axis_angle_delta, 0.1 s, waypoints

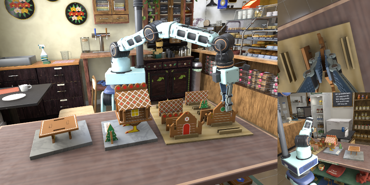R 539 508 100, -3 17 -98, 99 13 0, 7. Base. Camera 1284 114 427, -95 0 -31, 1 100 -4

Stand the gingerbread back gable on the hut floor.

position: 0.0 0.0 1.5; rotation: -0.02 -0.88 0.47 0.8; gripper: 0.6
base: 0.0 0.1 0.0
